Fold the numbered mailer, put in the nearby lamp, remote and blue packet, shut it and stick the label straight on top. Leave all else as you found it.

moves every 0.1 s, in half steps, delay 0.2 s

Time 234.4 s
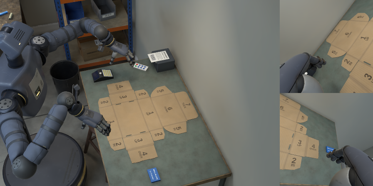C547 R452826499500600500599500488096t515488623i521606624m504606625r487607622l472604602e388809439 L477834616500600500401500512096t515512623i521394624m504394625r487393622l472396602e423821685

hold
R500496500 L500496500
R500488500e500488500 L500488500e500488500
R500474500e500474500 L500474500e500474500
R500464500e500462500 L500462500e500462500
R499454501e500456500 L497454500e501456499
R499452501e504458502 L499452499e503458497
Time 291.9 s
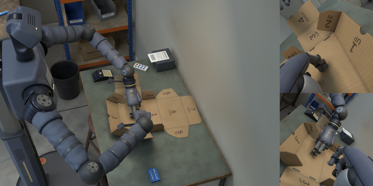C547 R500841516499599512491488599029t516516607i516577608m506543574r490540566l479539560e460791425 L490876567501600500474501597078t516502624i523407625m507410624r490459564l478461558e432802642

hold
hold
R504502502
Rt501499503i500504505m500500504
Rt503491512i501512514m499502521
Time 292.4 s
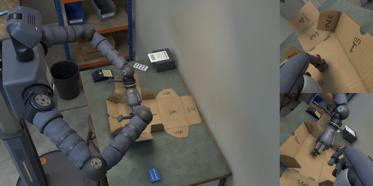C547 R500839518500600508491492599029t516516607i516577608m506543574r490540566l479539560e461791426 L490876567501600500474501597078t516502624i524407625m507410624r490459564l478461558e432802642

Rt499482516i505522516m499523542
Rt498477512i507522509m500555544
Rt498481504m501553527
Ri504505500m501536508
Rt499496500i502502500m501517500
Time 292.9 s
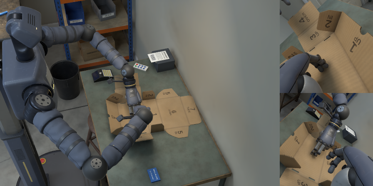C547 R500839518500600508491492599089t516493624i522604624m506589625r490540566l479539560e461791426 L490876567501600500474501597078t516502624i524407625m507410624r490459564l478461558e432802642

Rt499498500
hold
hold
R506502503t500501500i500499500m500499500
R517506509499498501500t500509502i500491501m500491500
R531510515497496503500t500511501i500489500m500488500
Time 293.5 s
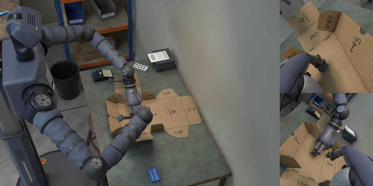C547 R500839518500600508491492599096t515488623i524604625m506606625r490540566l479539560e461791427 L490876567501600500474501597078t516502624i524407625m507410624r490459564l478461558e432802642

R543516523497496506500t500515501i500494499m500488500
R553518527498496507500t500511500i500498498m500488500
R558518530498494507500t500511500i500494499m500488500
R558518530497494506500t500512500i500490500m500488500
R554522529497494506500t500511500i500489500m500488500
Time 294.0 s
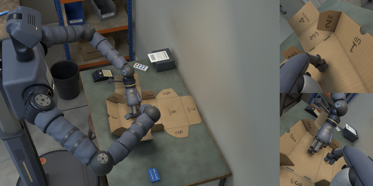C547 R510842523495600506488494599070t515505625i523592626m506589625r490540566l479539560e469795438 L490876567501600500474501597078t516502624i523407625m507410624r490459564l478461558e432802642

R550526527498496504500t500510500i500489500m500488500
R543530526498496504500t500509500i500489500m500495500
R536534521497496503500t500503500i500495500m500495500
R529540517t500503500i500494500
R519544512499498501500i500497499m500498499e507510534
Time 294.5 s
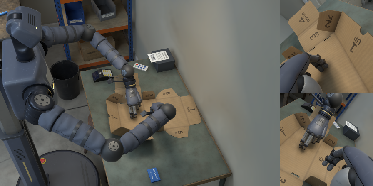C547 R522848530490599504483495598038t515520625i523574626m506573625r490540566l479539560e476798455 L490876567501600500474501597078t516502624i523407625m507410624r490459564l478461558e432802642

R510544507t501510498i500493499m500495499r500500498l500500499e503508521
R504542504t500503500i500498500m500498500r500499500l500499500
R500544503t500507498i500496499m500496499r500500499l500500499
R500544503t499497500i500502500m500502500r500500501l500500501
R500540500 L496524504
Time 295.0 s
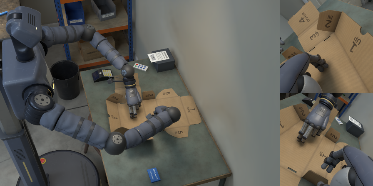C547 R525859532489599503482495598026t515526624i523568625m506568625r490540565l479539559e477801461 L490876567501600500474501597078t516502624i524407625m507410624r490459564l478461558e432802642

R499536501t500496501m500503501
R501522501
hold
R503502500
hold
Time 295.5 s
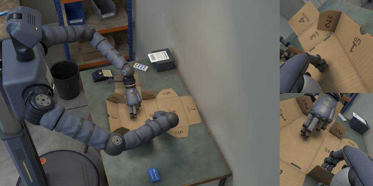C547 R524867532489599503482495598031t515524624i523569625m506570625r490540566l479539560e476804462 L490876567501600500474501597078t516502624i523407625m507410624r490459564l478461558e432802642

Rt500504500i500497500m500496500
Rt500505500i500496500m500495500
Rt500505500m500495500
Rt500504500i500496500m500495500
Rt500504500i500496500m500495500
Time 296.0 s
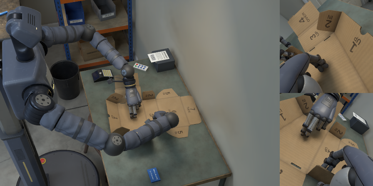C547 R524867532489599503482495598023t515528624i523566625m506566625r490540566l479539560e476804462 L490876567501600500474501597078t516502624i523407625m507410624r490459564l478461558e432802642

Ri500496500m500495500
Rt500504500i500496500m500495500
Rt500504500i500496500m500495500
Rt500504500i500496500m500495500
Rt500504500i500496500m500495500
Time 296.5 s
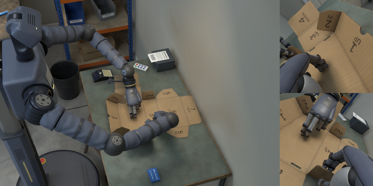C547 R524867532489599503482495598011t515533624i524561625m506559625r490540566l479539560e476804462 L490876567501600500474501597078t516502624i523407625m507410624r490459564l478461558e432802642

Rt500504500i500496500m500494500
Rt500504500i500496500
Rt500499500i500495500m500499499
Ri500495500
Rt501512496i499496498m499493497r500500499l500500499
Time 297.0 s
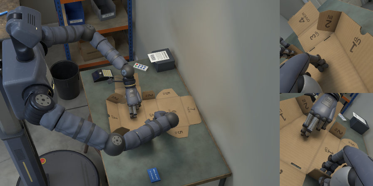C547 R524867532489599503482495598001t515537625i524554625m507553626r490540566l479539560e476804462 L490876567501600500474501597078t516502624i523407625m507410624r490459564l478461558e432802642

Rt502525490i498493495m499488494r500500497l501500497
Rt504533485i497489494m498484492
R497500500502500490500t503530485m498484491r500500497l501501497
R489496500502502479500t503529486r500500497l501500497
R483494497504502472500l501500498
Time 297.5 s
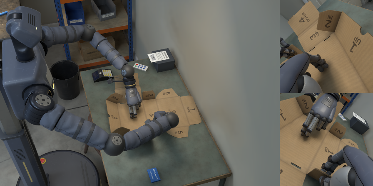C547 R524867532490599503482495598000t516540624i524552624m508552625r490540563l479539557e475805460 L490876567501600500474501597078t516502624i523407625m507410624r490459564l478461558e432802642

R480496496505502468500m498483490r500500497l500500498
R477498496504502466500
R476498498504500466500r500501497l500500498
R476502498504500466500e475492450
R473504498505500465500r500501498l500501498e475492452
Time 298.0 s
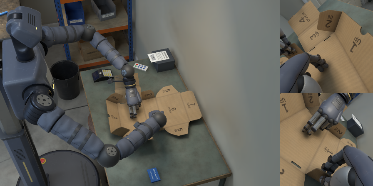C547 R520865532519598506482497598000t515540624i523552624m506552626r490540559l479540554e469805445 L490876567501600500474501597078t515502624i524407625m507409624r490459564l478461558e432802642

R473506498505500465500
R472508496505500468500
R472512496505500468500t505528486r499501499l500501499
R470514498504500466500
R465520497504500466500
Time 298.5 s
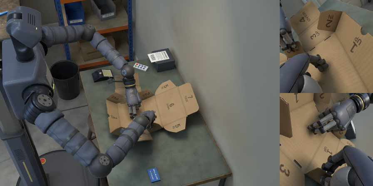C547 R515864531549587510482498598000t514540624i523552624m506552626r490541557l478541552e461805434 L490876567501600500474501597079t515502624i524407625m507409624r490459564l478461558e432802642

R462524494504500466500r500502499l500501500
R465528495504500472500
R470528495502500476500
R482524495502500487500
R493518498500502497500
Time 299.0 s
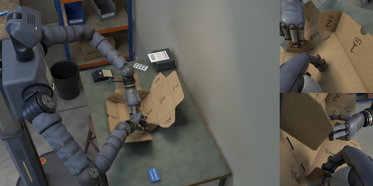C547 R508866531573567514482499598000t514540624i523552624m506551625r490543556l478542551e448816429 L489876567501600500474501597078t515502624i524407625m507409624r490459564l478461558e432802642

hold
hold
R500514497
L496514501
L485486492
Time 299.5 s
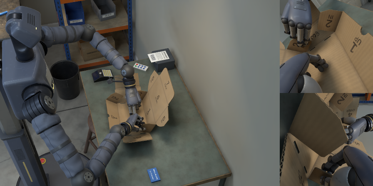C547 R506867530576563514482499598000t514540624i523552625m506551625r490543556l478542551e446818429 L489876567501600500474501597078t515502624i524407625m507409624r490459564l478461558e432802642

L474454481
R497514494 L466424469t501500500m500499500r500500502l500500501
L455422463t500501500e504452519
L439440458
Rt506528487m498483490 L429462456
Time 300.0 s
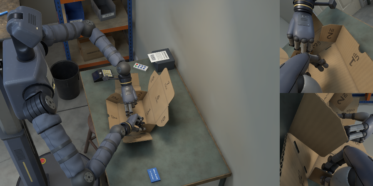C547 R506867530576563514482499598000t514540624i523552624m506551625r490543556l478542551e445818429 L482863561501600500474500597077t515499624i523407625m507407625r490459566l478461559e432794646

R497514497 L424482456
L418496456
R497516494 L417502455
L426508459
L447528470
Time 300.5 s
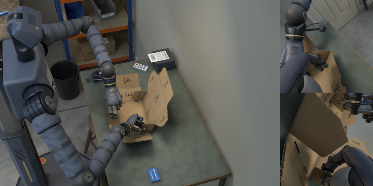C547 R506867530576563514482499598000t515539624i523552624m507551625r490543556l478542551e445818429 L461858550501600500474500597078t515500624i523407625m507407625r490459566l478461559e431794647

R497516497 L472544482
R497516497 L497548494
R496516496498502504500 L517536503e504504493
Rt507529486m497483490 L534508507e513486493
L544486506
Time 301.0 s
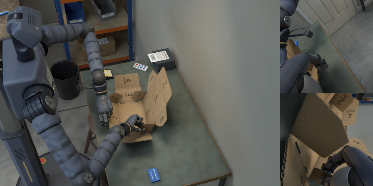C547 R506867530576563514482499598000t515539624i523552624m507551625r490543556l478542551e445818428 L454867546500600500474500597078t515500624i523407625m507407625r490459566l478461559e430800644

L548478507
R496518496499502501500 L551482510
R489522494499502496500 L553488510m498499500
R483528494500502492500 L546494509
R486530494502502490500 L528500507
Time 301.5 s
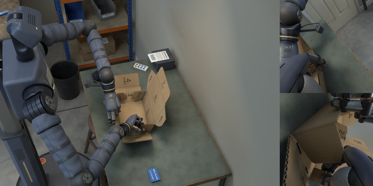C547 R505868530578561514482500598000t515539624i523552624m507551625r490543556l478542551e443820428 L466862548501600499475501597078t515500624i523407625m508407625r490459566l478461559e434795643

R489530494502502493500 Lm498500501
R495528494500502497500
R499528496 Lm498501501
L506506500501500501500
Rt504530486m498486493 L506506500
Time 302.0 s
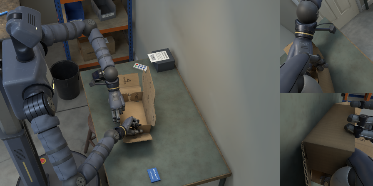C547 R502870530582555515483499598000t515539624i523551624m507551624r490543556l478542551e436825429 L469862548501600499475501597079t515500624i523407625m506405626r490459566l478461559e434794643

hold
hold
hold
L488480505t500497500i500505500m499502499
L477454513t500489500i500513500m500510499
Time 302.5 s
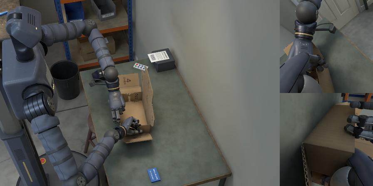C547 R502870530581556515483499599000t514539624i523552624m507551625r490543556l478542551e437825429 L469862548501600499475501597078t515500624i523407625m506406626r490459566l478461559e434794643

L483432535t500488500i500507501m501512500
L499428561499500501500t500495500i500506500m501506500
L513444584494502500500t500496500i500503500m500505500e444456560
L521466598492502500500t500497500i500502500m500502500r500500499
L525480606489502500500t500487499i500506500m500506499r500500498l501500498
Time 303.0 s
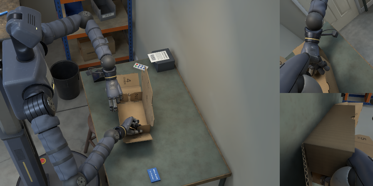C547 R502871530581556515483499599000t514539624i523552624m507551625r490543556l478542551e437824429 L467847560501600498475502597057t515490624i523418625m506417625r490459566l478461559e426785654

L525486608487504498500t500498500i500502500m500501500r500501500l501500500
L525488608489504497500t500502500i501500500
L525490608490504498500i500498500
L523492607487504498500
L522496608487504498500e460500516
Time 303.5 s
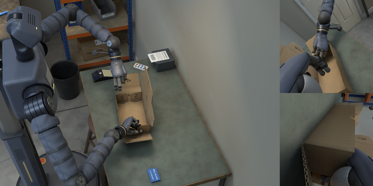C547 R502871530581556515483499599000t514539624i523552624m507551625r490543556l478542551e437824429 L472842589503599487478513597051t515486624i524420625m506420625r490460566l479461559e407785665

L517504610486504497500
L516510608485506498500
L512528604485506498500
L510544592483504497500
L512568563486504497500
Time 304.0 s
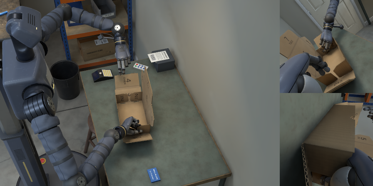C547 R502871530581556515483499599000t514539624i523552624m507551625r490543556l478542551e437824429 L476843617505596473483528594052t515487624i523420625m506420625r490460566l479461559e399788668

L517586530490502498500e529540478
L521596502493500498500e538544473
L522588482493500498500
L519556453492500500500
L519518430490500498500
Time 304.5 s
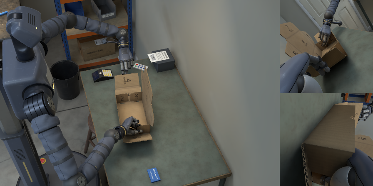C547 R502871530581556515483499599000t514539624i523552624m507551625r490543556l478542551e437824429 L480864624507592462485539591052t515487624i523420625m506420625r490460566l479461559e406800662

L517480424489500497500
L515456428487500498500e503494500
L514444435489500497500e503486506
L514446435490500498500e501496501
L515460428e506512492
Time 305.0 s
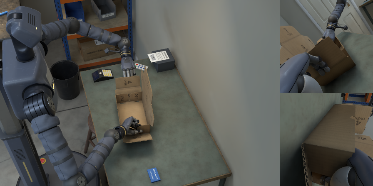C547 R502871530581556515483499599000t514539624i523552624m507551625r490543556l478542551e437824429 L484859605508588453486548587052t515487624i523420625m506420625r490460566l479461559e408802660

L517480421494500500500e515516484
L517506421497500500500
L515524428503500500500
L512532445513500502500
L510532461523500504500i501498500
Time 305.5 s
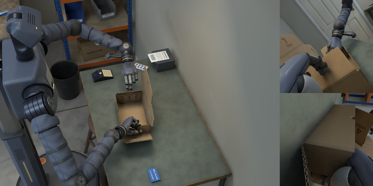C547 R502871530581556515483499599000t514539624i523552624m507551625r490543556l478542551e437824429 L487855586509586450486551585051t515487624i523421625m506420625r490460566l479461559e412806655

L508524476530500505500i500499500
L506518486534500507500e534458498
L505514490537500507500m500499501
L505516490539500507500
L505516490539500507500
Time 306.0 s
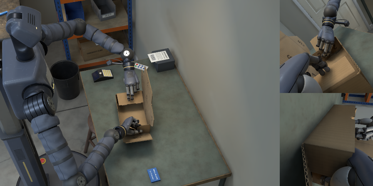C547 R502871530581556515483499599000t514539624i523552624m507551625r490543556l478542551e437824429 L488861580504597475484526595053t515487624i524419625m506420625r490460566l479461559e421798653

L504516493538498503500
L506516497531498490500t500499500
L503514500522498477500
L501512501517498468500
L503512503517498465500e492478512
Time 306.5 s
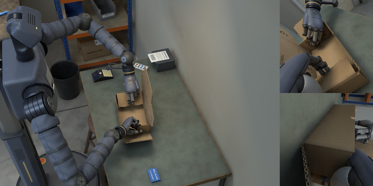C547 R502871530581557515483499599000t514539624i523552624m507551625r490543556l478542551e437824429 L489865580510599505483497598053t515487624i523419625m506419626r490460566l479461559e428789651

L501512504514498465500e490486512
L499512501511500465500i500501500
L499512501510500466500
L501512501509498472500
L504506502506498483500
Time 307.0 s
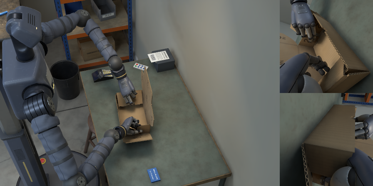C547 R502871530581557515483499599000t514539624i523552624m507551625r490543556l478542551e437824429 L489867581541590516480492598052t515487624i523420625m506419626r490460566l479461559e423789655

hold
hold
L504504502
L504504502500500500500
Lt500495500m500506499
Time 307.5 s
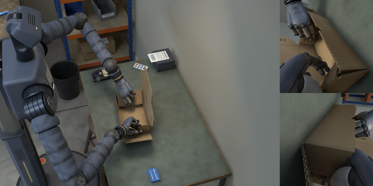C547 R502871530581557515483499599000t514539624i523552624m507551625r490543556l478542551e437824429 L489867581547586519478491597052t515487624i524419625m506419626r490460566l479461559e421793656

L504502504
L503502506t500495500m500505500
L501502507t500496500m500505500
L501502507t500496500i500501500m500501500
L501502507t500496500m500500499
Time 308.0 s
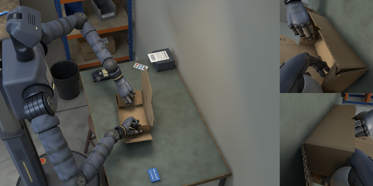C547 R502871530581557515483499599000t514539624i523552624m507551625r490543556l478542551e437824429 L489867582548586518478491597045t515482624i524418625m506425626r490460566l479461559e420792656

L501504507t500496500
L501504507t500496500i500501500
L501502507t500496500i500501500m500500501
L501502507t500496500i500501500
Lt500497500i500501500
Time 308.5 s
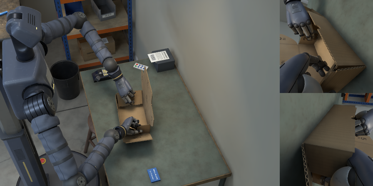C547 R502871530581557515483499599000t514539624i523552624m507551625r490543556l478542551e437824429 L488867583548586519478491597041t515476624i524417625m506423625r490460566l479461559e419792657

L503502503504498502500t500497500i500501500m500501499
L504504502507494502500t499497500m500501499
L504504499510494502500t499497500i500501500
L504504499513494502500t500497500
L504504499511494503500t500497500
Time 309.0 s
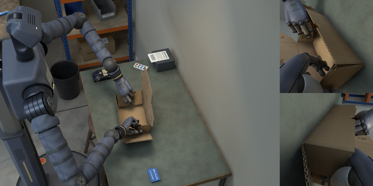C547 R502871530581557515483499599000t514539624i523552624m507551625r490543556l478542551e437824429 L488868584546585524475487596036t515471624i524417625m506422625r490460566l479461559e420793656

L503504497507494502500t500497500
Lt500498499i500502500m500502500
Lt501485494i499509499m500508498r500499498l500499499
Lt503474489i499515498m500514496r500500497l500500497
Lt504470487i499516498m500515495
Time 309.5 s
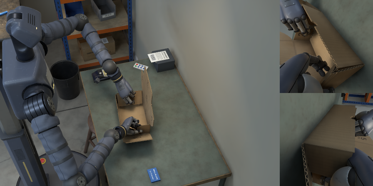C547 R502871530581557515483499599000t514539624i523552624m507551625r490543556l478542551e437824429 L488868584545584530472481594031t515468624i524419625m506424625r490460566l479461559e422794655

Lt504472487m499513496r500500497l501500497
Lt504473488m499512497r500500497
Lt504473488i499509499m499512497l501499498
Li499509498r499500497l500500498
Lt504472487i499508498l500500498
